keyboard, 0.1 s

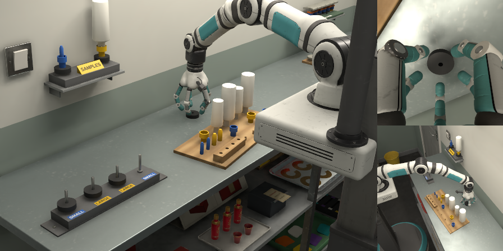R 48 830 1932, 0 100 0, -77 0 64, 65, tips 0 -41 146, 39 -13 146, 24 33 146, -24 32 147, -38 -12 146. Base. Camera 865, 2 42 91, 100 -4 0

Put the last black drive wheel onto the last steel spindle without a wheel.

> f5 s1 x7 thumb 0 4 0 index -3 1 0 middle -2 -3 0 ring 2 -2 0 little 3 1 0
